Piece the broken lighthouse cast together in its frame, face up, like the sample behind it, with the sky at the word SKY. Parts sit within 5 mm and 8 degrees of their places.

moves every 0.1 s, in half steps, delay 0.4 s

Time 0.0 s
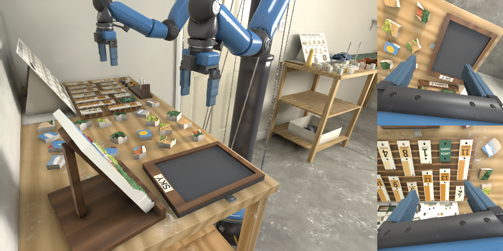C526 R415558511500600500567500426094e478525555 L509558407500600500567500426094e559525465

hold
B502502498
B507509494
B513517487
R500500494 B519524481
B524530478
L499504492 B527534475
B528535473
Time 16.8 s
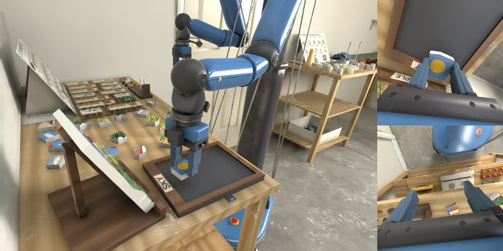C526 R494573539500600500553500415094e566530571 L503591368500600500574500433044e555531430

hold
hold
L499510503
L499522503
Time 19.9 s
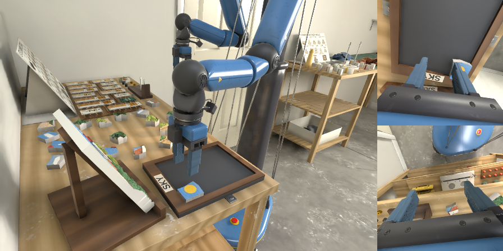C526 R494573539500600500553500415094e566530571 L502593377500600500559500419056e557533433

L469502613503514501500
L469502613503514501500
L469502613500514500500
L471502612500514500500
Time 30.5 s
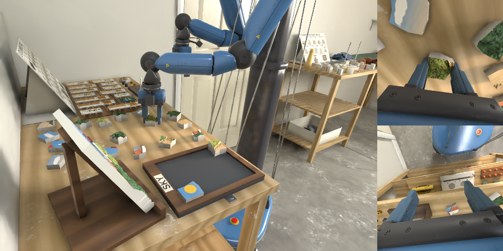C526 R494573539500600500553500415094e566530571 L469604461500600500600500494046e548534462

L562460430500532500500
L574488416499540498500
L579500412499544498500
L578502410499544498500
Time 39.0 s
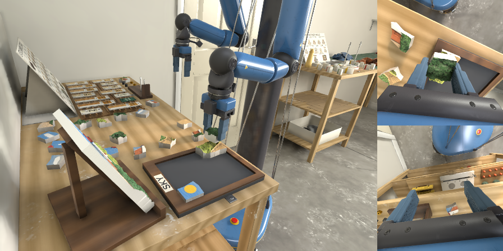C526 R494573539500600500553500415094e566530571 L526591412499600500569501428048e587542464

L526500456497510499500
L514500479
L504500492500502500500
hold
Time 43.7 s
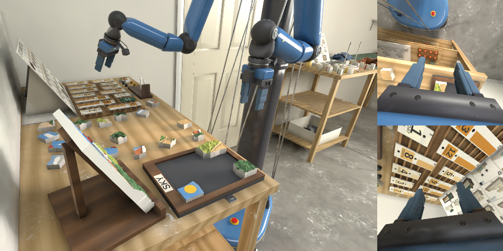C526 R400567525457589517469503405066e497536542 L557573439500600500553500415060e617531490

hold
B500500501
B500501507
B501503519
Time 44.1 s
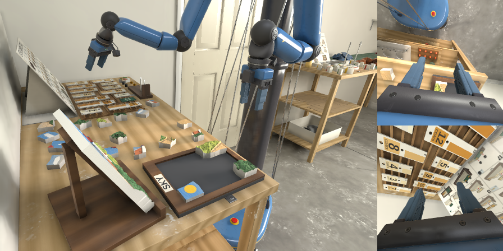C526 R393567524454587518464500407066e493535541 L557573439500600500553500415060e616531490

B502506532
B502508545
B502510555
B502512563
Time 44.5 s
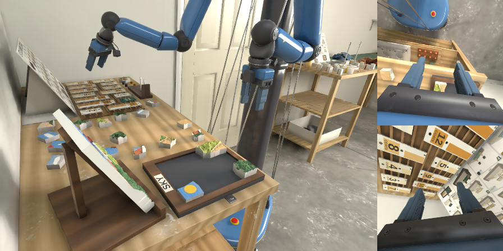C526 R394567523453587518465500406066e494535540 L558573439500600500554500416060e617531490

B502513570
B502513573
B502513574
B502512571
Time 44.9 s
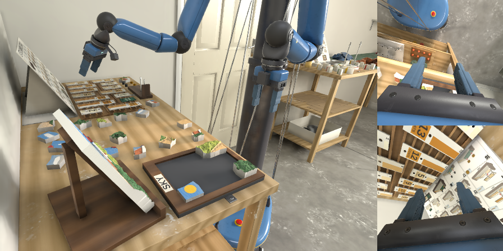C526 R396567497452587511477500403066e493535527 L569573435500600500564500423060e621531493

R500498500 B502511566
B502510559
B502509550
B502507538
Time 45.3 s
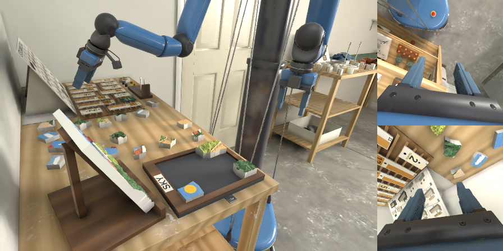C526 R407567453450587501499500400066e495535504 L590573431500600500580500439060e628531499

B501505525
B500502512
hold
hold
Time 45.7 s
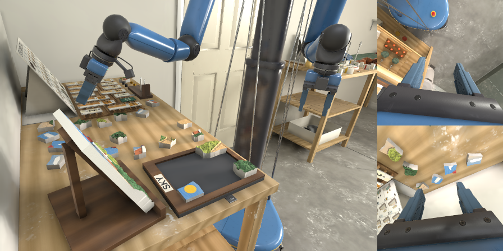C526 R424567420451587492517500401066e501535486 L608573431500600500589500455060e632531506

hold
hold
hold
hold
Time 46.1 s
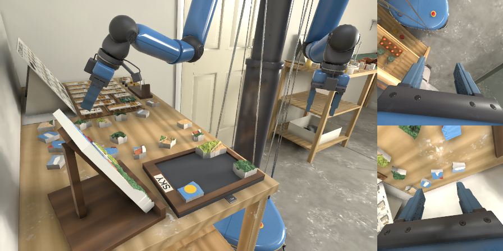C526 R429567412451587489522500402066e503535481 L612573432500600500591500459060e633531507

R500506500e500508500 L500508500e500508500
R499522503e500524500 L501522502e500524500
R498538501e500538500 L499536503e500538500
R500546500e500542500 L498544501e500542500
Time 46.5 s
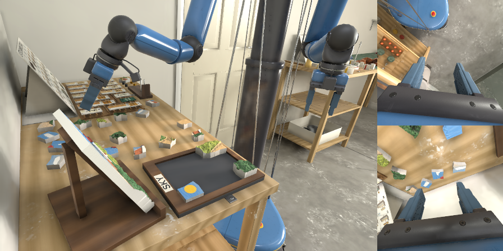C526 R429567412451587489522500402066e503535481 L612573432500600500591500459060e633531507

R502544499e500542500 L499544498e500542500
R502534499e500540500 L502536499e499540498
R500520500e499526498 L502520499e499526498
hold
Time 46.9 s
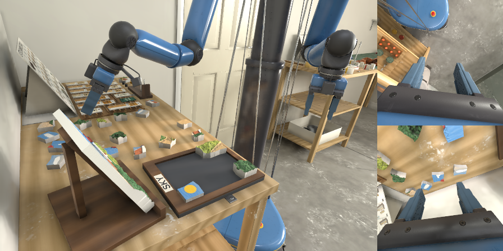C526 R429572412451587489522500402066e503539481 L612578432500600500591500459060e633535507

hold
hold
hold
R499500498
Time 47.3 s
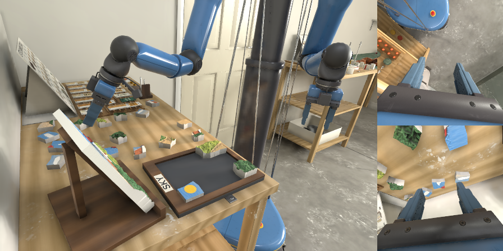C526 R429579412451587489522500402066e503547481 L612586432500600500591500459060e633543507

R489506485
R475516468
R455530445
R441540428
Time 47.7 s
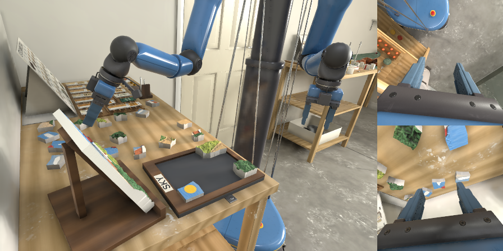C526 R429579412451587489522500402066e503547481 L612586432500600500591500459060e633543507

R438540425500498500500
R444536430
R458524448
R475514468
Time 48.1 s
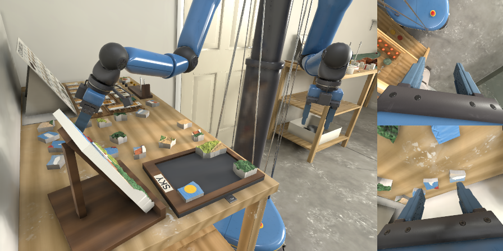C526 R421584403451587490522500402066e498544475 L612586432500600500591500459060e633543507

R489506485
hold
hold
hold
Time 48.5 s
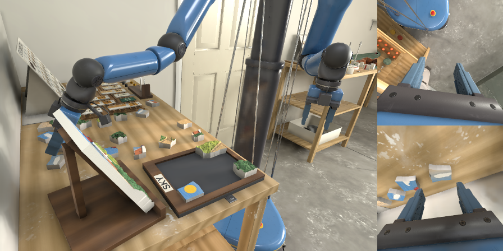C526 R410592390451587490522501402066e487531461 L612586432500600500591500459060e633543507

R500518500
R502534499
R502538499
R500532500
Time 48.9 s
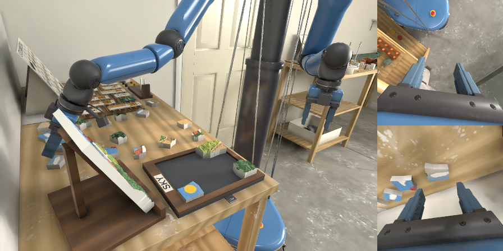C526 R410592389451587489522500403066e485528459 L612586432500600500591500459060e633543507

R501524502
R501516502497500499460
R500506500497498499460
R500500500500498500460
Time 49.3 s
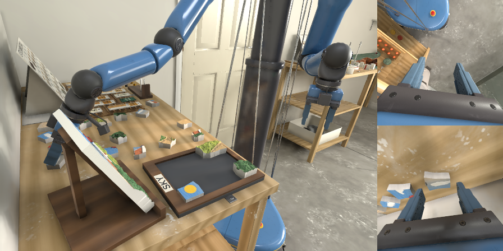C526 R410599389451587489522500403066e485527457 L612586432500600500591500459060e633543507

hold
R502500499500500500460
R500500500500500500490
R500496500500500500490
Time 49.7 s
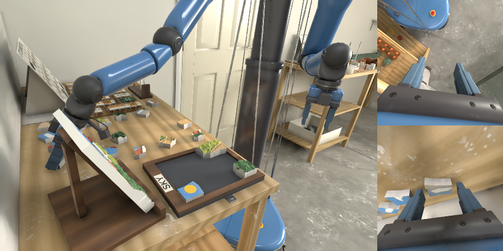C526 R410602389452587488523499403063e484526457 L612586432500600500591500459060e633543507

R500480500500500500490
R504460501
R528446508500498500500
R555440514500496500500
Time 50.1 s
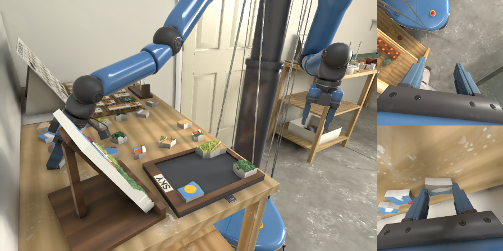C526 R410602389452587488523500403048e484526457 L612586432500600500591500459060e633543507

R584458519502494499500
R605482525502490499500
R614498529502490499500
R615502526500490500500
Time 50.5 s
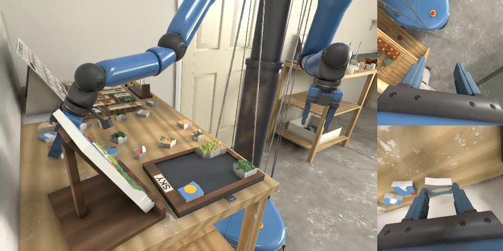C526 R414593390452587487524499403048e487531461 L612586432500600500591500459060e633543507

R616502522500490500500
R619502517502490499500
R619502504501488497500
R618502489499488498500
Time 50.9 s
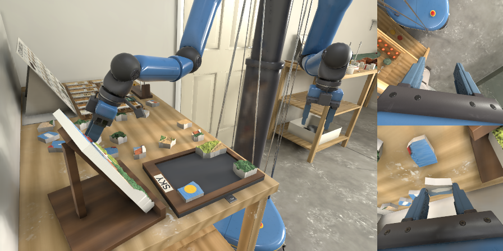C526 R437588395453587485531500405048e501543472 L612586432500600500591500459060e633543507

R615502474500488500500
R611504458500488500500
R606504445500488500500
R603504435500490500500
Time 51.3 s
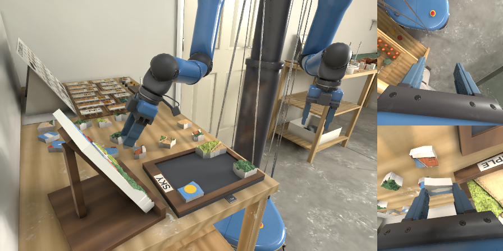C526 R462588398455587481539500408048e513550483 L612586432500600500591500459060e633543507

R598502431500490500500
R595502430499488498500
R591500431499488498500
R583500438500490500500
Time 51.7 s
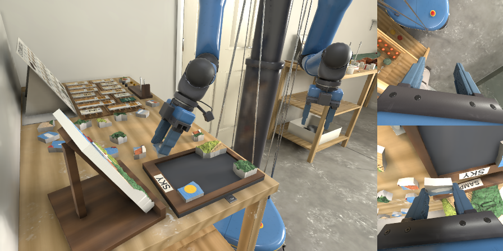C526 R487589388456587477547500412048e520550481 L612586432500600500591500459060e633543507

R563500453500492500500
R541500470
R522500484497498499500
hold
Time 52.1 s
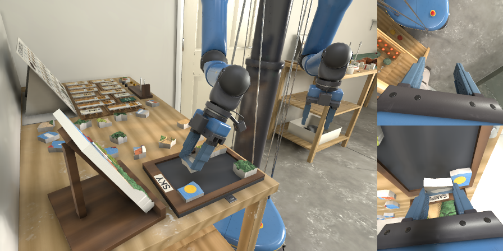C526 R507589373458587474554500416048e525545469 L612586432500600500591500459060e633543507

hold
hold
R498502501500506500500
R498506501500512500500 L500500500
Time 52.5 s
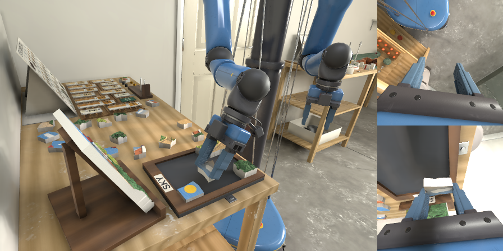C526 R515590367459587472556500417048e529541463 L612586432500600500591500459060e633543507

R500510500502510499500
R500516500
R500524500500500500500
R500530500
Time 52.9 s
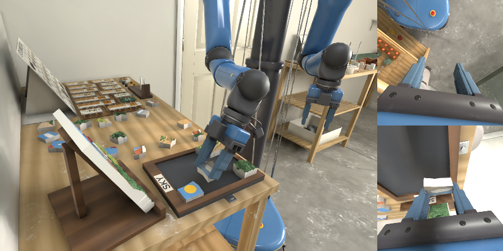C526 R515590367458587473553499415048e529541462 L612586432500600500591500459060e633543507

R500524500
R500518500
R498512494
R496506489
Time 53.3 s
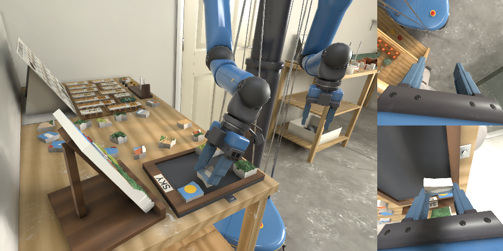C526 R515595367457587475551500414048e529540461 L612586432500600500591500459060e633543507

R497502490
hold
hold
hold
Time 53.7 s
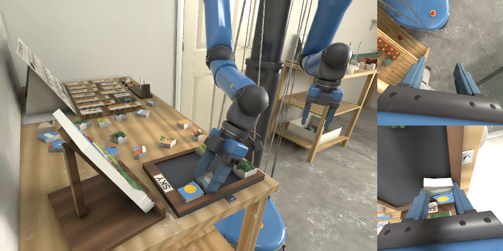C526 R515598366457587475551500414048e529539460 L612586432500600500591500459060e633543507

R501498497
R500498500498500501510
R500498500498500501507
hold
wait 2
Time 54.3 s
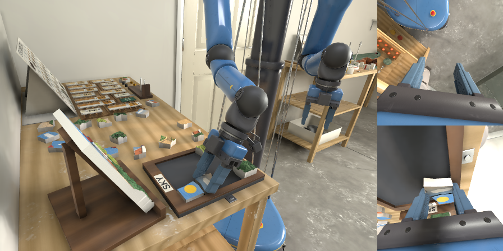C526 R514599366457587475551501414048e529539459 L612586432500600500591500459060e633543507

R500500500
R500496500
R500480500
R493462504
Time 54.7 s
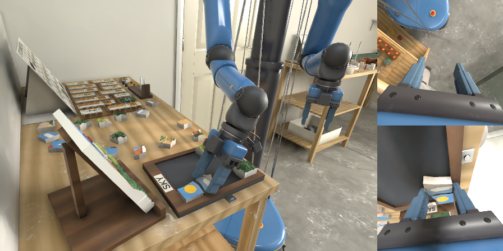C526 R514599366457587475551500414055e529539459 L612586432500600500591500459060e633543507

R462462519501496497500
R425474535503492497508
R403490544505488496500
R395498546505488496500
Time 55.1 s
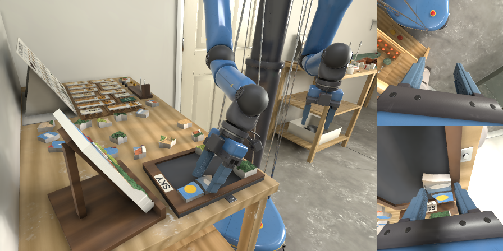C526 R514597366457587475551500414055e529539460 L612586432500600500591500459060e633543507

R394502549504488499500
R396502548504488499500
R398502547505486496500
R395500546503486497500
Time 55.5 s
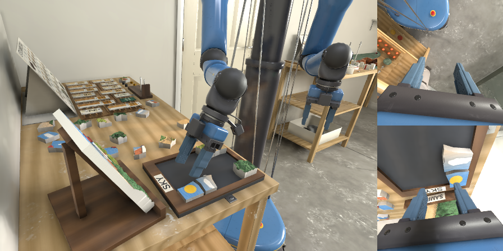C526 R500591372461588474556501417055e523544467 L612586432500600500591500459060e633543507

R395500546504488499500
R396502548504488499500
R396502548503488497500
R396502548503488497500
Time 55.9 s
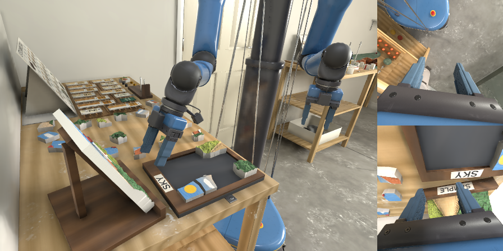C526 R477591382466590473564502423063e515547476 L612586432500600500591500459060e633543507

R395500546504488499500
R395500546504488499500
R395500546501486497500
R396502548501486497500
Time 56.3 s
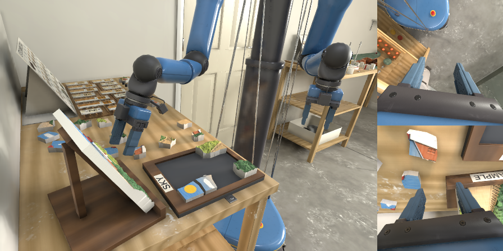C526 R454592393470591472571502430063e508548480 L612586432500600500591500459060e633543507

R396500548502488499500
R398500547504488499500
R398500547503488497500
R398498547501488497500
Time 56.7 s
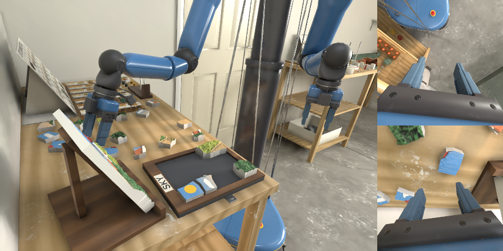C526 R431592403475592471578501438063e497545480 L612586432500600500591500459060e633543507

R403498544501488497500
R412500541502488499500
R436500529500492500500
R462498519500496500500
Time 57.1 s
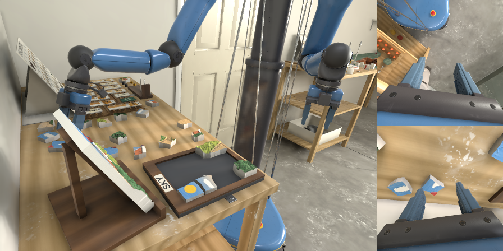C526 R408593413480593470584501446063e483539479 L612586432500600500591500459060e633543507

R482498510
R495498504
hold
hold
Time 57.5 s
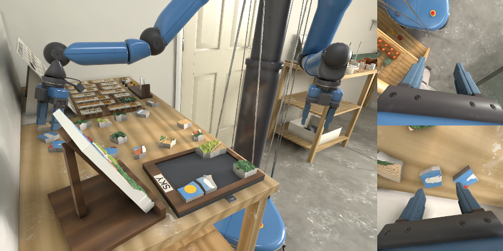C526 R389593422484594469588500453063e468528478 L612586432500600500591500459060e633543507

hold
hold
R500516500
R500532500
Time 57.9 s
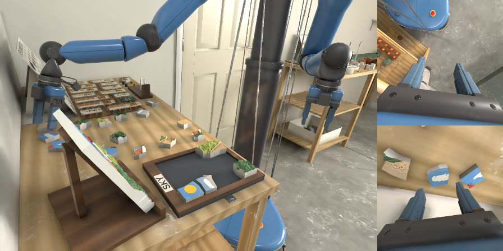C526 R386593423484594469589500454063e465526478 L612586432500600500591500459060e633543507

R502538499
R500534500
R500526500
R500514500500500500460
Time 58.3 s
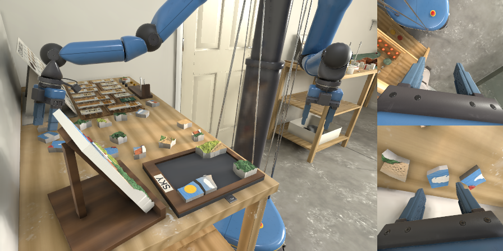C526 R386595423484594470589500454063e465526478 L612586432500600500591500459060e633543507

R500506500500500500460
R501502502500500500460
R501498502500500500460
R502498499500500500460
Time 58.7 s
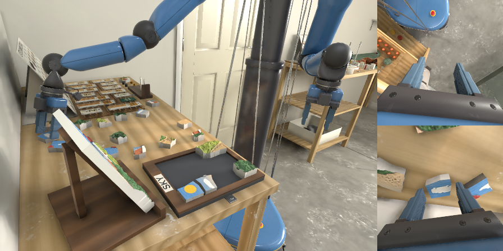C526 R386602423484594470589500454063e463524477 L612586432500600500591500459060e633543507

R500500500500500500490
R500496500500500500490
R500480500500500500490
R504460499
